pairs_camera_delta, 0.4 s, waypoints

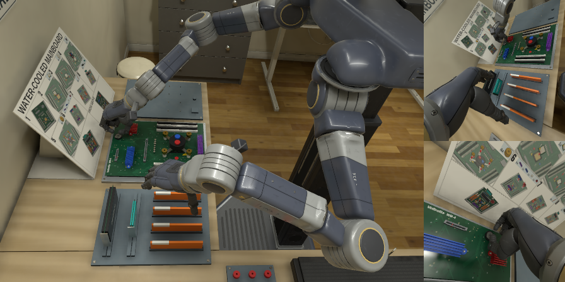R -313 -27 1093, -10 69 72, -99 -15 1, 4, tips 18 35 109, 17 64 113, 6 43 74, -10 40 66, -21 39 60. L -83 123 755, -10 69 72, 75 53 -40, 96, tips 15 12 123, 21 -106 124, 4 -106 125, -13 -107 122, -28 -104 102. Base. Camera 825, 10 -69 -72

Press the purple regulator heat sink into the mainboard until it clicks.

R: position x=+4 y=-11 z=-11 rotation rx=+0.1 ry=+0.0 rz=+0.0 grip=-3 thumb thumb_x=+0 thumb_y=+1 thumb_z=-3 index index_x=+1 index_y=-5 index_z=-4 middle middle_x=+0 middle_y=+0 middle_z=+0 ring ring_x=+0 ring_y=+0 ring_z=+0 little little_x=+0 little_y=+0 little_z=+0 | L: position x=+3 y=-1 z=-1 rotation rx=+0.0 ry=-0.1 rz=+0.1
